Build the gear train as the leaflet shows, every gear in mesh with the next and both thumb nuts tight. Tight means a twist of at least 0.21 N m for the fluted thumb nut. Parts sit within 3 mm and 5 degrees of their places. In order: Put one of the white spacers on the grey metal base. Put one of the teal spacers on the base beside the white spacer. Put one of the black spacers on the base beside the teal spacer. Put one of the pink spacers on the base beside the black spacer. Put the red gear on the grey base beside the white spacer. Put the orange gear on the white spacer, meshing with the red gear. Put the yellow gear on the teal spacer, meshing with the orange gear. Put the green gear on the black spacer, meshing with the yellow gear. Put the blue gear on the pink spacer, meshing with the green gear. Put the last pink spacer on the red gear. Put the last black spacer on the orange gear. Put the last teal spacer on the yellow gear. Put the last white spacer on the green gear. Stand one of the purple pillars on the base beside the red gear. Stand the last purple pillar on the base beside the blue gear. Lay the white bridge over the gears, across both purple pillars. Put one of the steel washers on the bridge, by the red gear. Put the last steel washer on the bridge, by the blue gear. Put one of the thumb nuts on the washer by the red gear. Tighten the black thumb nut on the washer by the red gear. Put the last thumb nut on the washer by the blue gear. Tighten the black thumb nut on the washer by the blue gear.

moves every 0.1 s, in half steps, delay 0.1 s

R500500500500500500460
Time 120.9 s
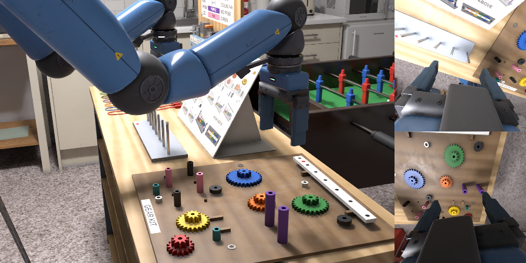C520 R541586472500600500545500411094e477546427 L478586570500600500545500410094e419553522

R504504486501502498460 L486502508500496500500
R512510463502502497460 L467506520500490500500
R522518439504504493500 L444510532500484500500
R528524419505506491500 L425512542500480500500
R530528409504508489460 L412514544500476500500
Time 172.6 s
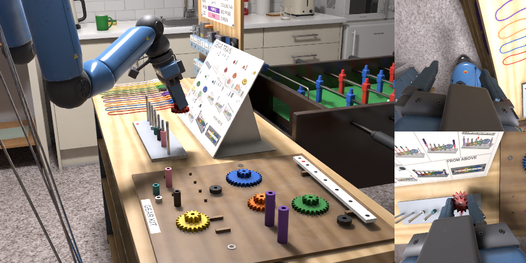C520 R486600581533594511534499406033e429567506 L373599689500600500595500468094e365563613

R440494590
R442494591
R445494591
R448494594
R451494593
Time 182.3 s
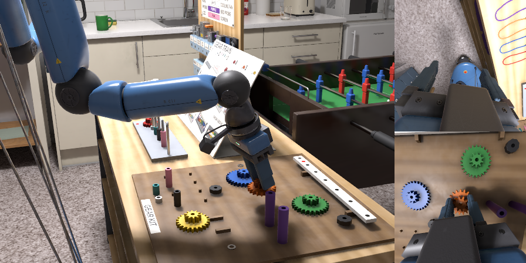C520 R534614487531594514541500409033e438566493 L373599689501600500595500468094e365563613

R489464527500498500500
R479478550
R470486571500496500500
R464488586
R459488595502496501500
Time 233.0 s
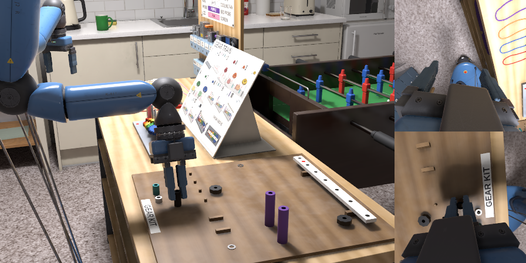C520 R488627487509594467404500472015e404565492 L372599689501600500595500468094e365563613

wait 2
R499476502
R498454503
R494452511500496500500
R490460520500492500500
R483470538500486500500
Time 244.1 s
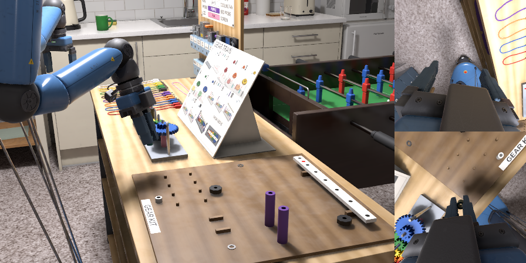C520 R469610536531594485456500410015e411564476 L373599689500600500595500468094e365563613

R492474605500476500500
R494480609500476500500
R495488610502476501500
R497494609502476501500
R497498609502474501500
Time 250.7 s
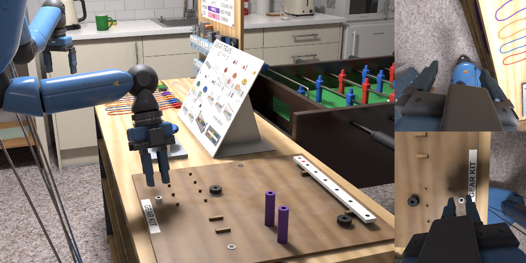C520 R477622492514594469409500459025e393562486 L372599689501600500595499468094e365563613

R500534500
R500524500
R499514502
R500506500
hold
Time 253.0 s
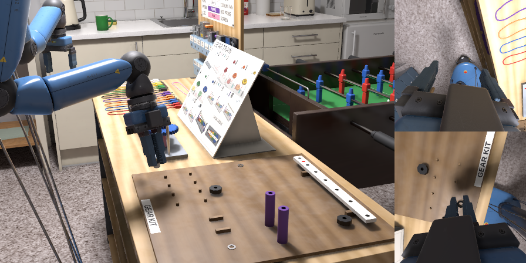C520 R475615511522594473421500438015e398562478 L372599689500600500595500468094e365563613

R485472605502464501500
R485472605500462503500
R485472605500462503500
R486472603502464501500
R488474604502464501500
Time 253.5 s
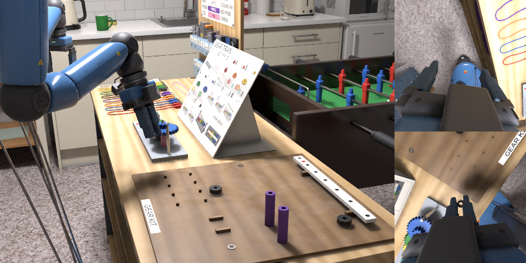C520 R470607540529594482448500415015e413566480 L373599689500600500595500468094e365563613

R489478605502462501500
R494484606502462501500
R498492604500464500500
R502498605500464500500
R508502605502462501500
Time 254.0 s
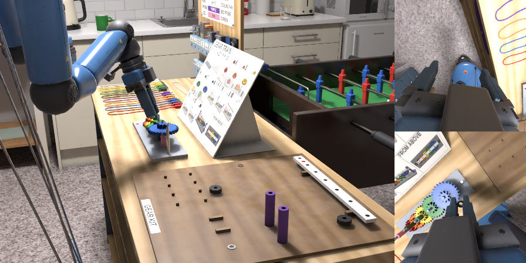C520 R468603568534594492480499402015e423567497 L372599689500600500595500468094e365563613

R511502600502464501500
R510502579502472501500
R508504555502480501500
R506502528503488500500
R502500507501496498500
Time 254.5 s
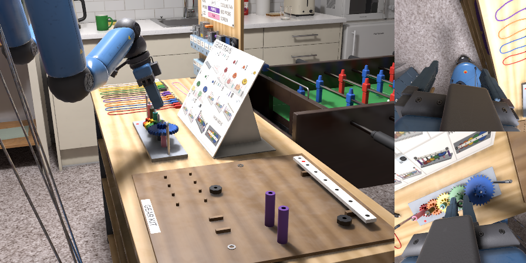C520 R471604590534594502506500400015e428565513 L373599689500600500595500468094e365563613

hold
hold
R501514498
R501530498
R500534500
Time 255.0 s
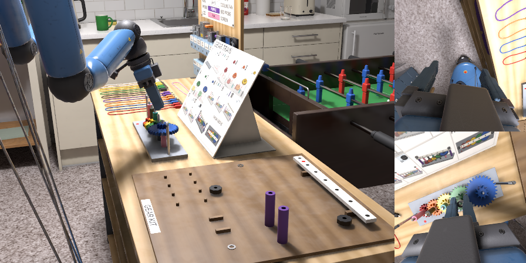C520 R471606590534594502507500400015e428565513 L372599689501600500595499468094e365563613

R500530500
R500528500
R501526498
R500516500
hold
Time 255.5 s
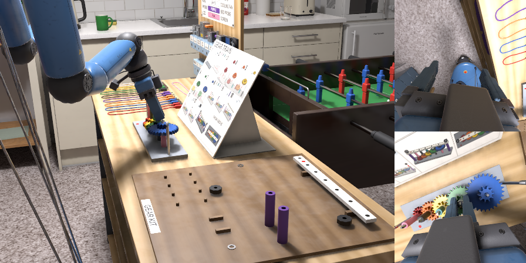C520 R471614590534594502507500400015e428566512 L372599689501600500595499468094e365563613

hold
R500502500499500502514
R500502500499500502510
hold
hold
R501496498
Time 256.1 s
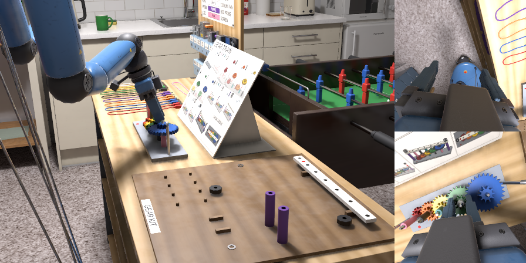C520 R471614590534594502507499400029e428566513 L372599689501600500595499468094e365563613

R500474497
R502454494
R507454488
R513462477500500500506
R524470453
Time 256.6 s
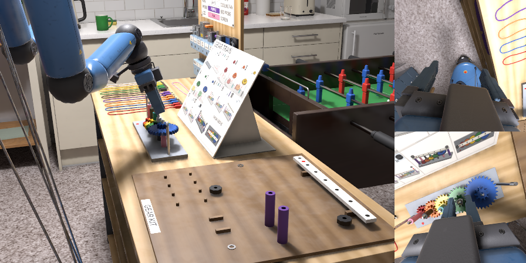C520 R472607589534594502507500400025e428566512 L372599689501600500595499468094e365563613

R535478431
R545484416
R549486407
R550492402500498500500
R552498401
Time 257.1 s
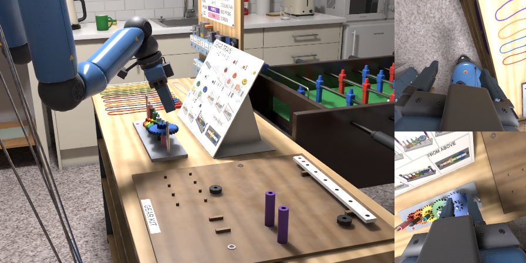C520 R483600567534594503507500400031e424567498 L373599689501600500595499468094e365563613

R552502401
R550504402
R550506402
R553506402
R553506402500498497500
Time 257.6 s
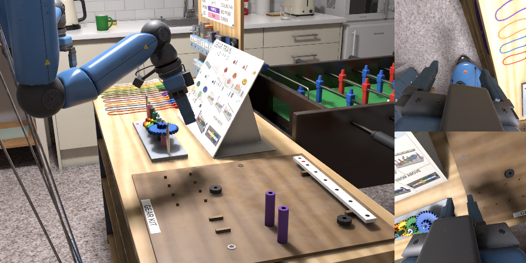C520 R496601542533594503508501400031e417567491 L372599689501600500595499468094e365563613

R552506401
R553506402498500499500
R554506400
R554506400
R553506402
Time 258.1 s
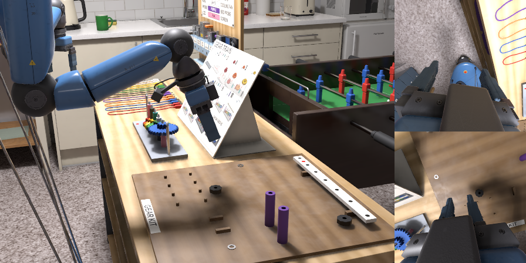C520 R510603515534594504509501400031e415567494 L372599689501600500595499468094e365563613

R553506402498498499500
R554506400
R554506400
R553504402
R553504402
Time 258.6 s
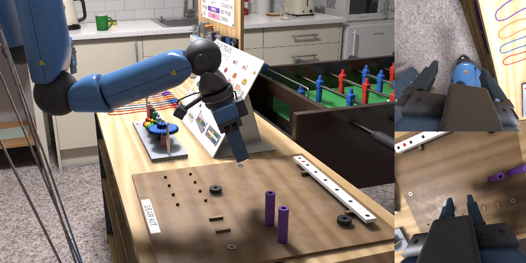C520 R526605486534594504510501401031e430567494 L372599689501600500595499468094e365563613

R551506405
R540504425
R528502448
R514500473
hold
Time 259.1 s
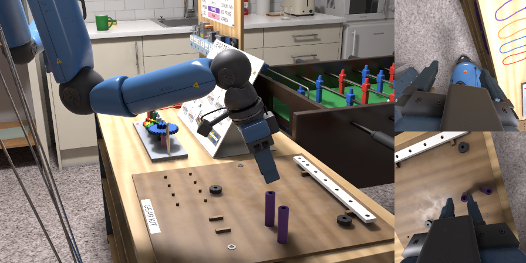C520 R536606466534594504510500401031e441565489 L373599689501600500595500468094e365563613

hold
R500500500500498500500
hold
R500510500500500500500
R500526500
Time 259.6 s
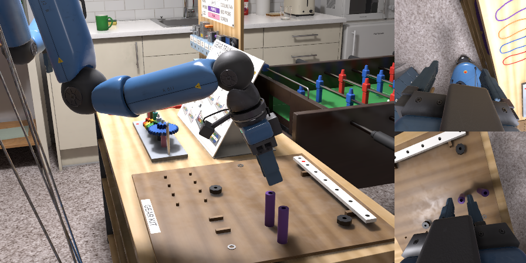C520 R537606465534594504511500401031e442565489 L372599689501600500595499468094e365563613

R500538500
R500544500
R499540502
R499528502
R500516500
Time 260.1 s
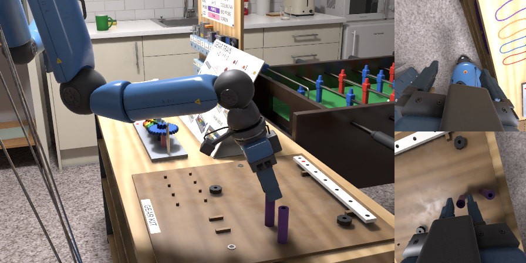C520 R537616466534594504511500401031e441565489 L373599689501600500595500468094e365563613

R498510499
hold
R500500500
R501498498500500500469
hold
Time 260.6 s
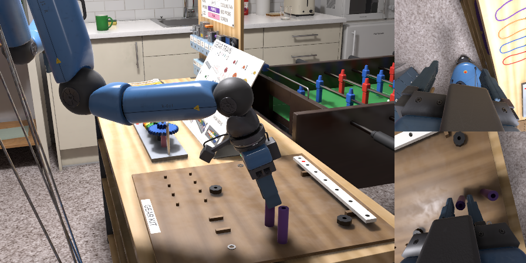C520 R536618465534594504511500401031e441565489 L372599689501600500595500468094e365563613

R500500500
hold
hold
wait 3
R500474500
R500448500
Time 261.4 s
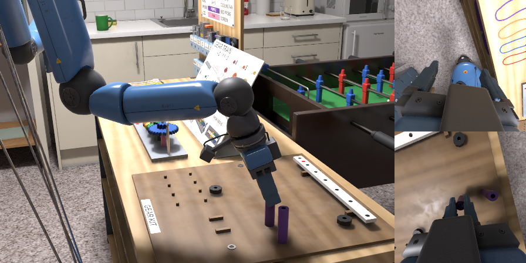C520 R537618465534594504511500401018e441565489 L373599689501600500595500468094e365563613

R499432502
R497428508
R492442517
R487464530
R477480553
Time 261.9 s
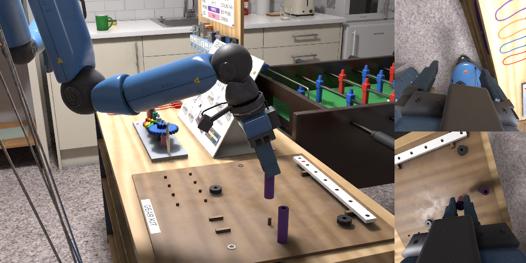C520 R535601468534594504511500401018e441565490 L372599689501600500595500468094e365563613

R466486573500498500500
R459488589
R455488597
R454488598502498501500
R454490598
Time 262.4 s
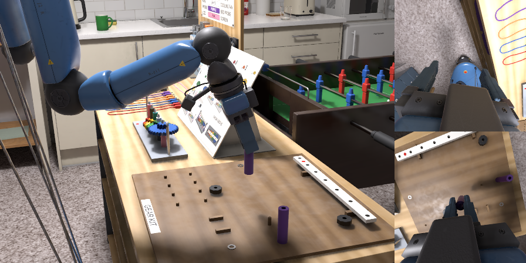C520 R525597491534594503512499401018e428567495 L372599689500600500595500468094e365563613

R454490598502498501500
R454490598
R456490600501498498500
R456490600501496498500
R456490600
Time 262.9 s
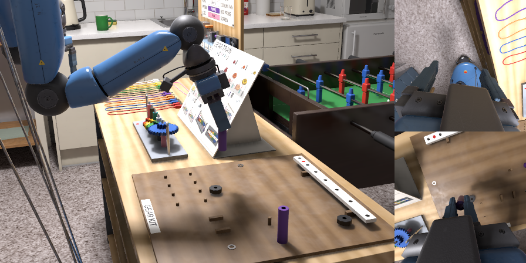C520 R514594515534594504513499401018e421567495 L373599689500600500595500468094e365563613

R456490600502498501500
R456490600
R456488600502498501500
R456488600
R456490600502496501500
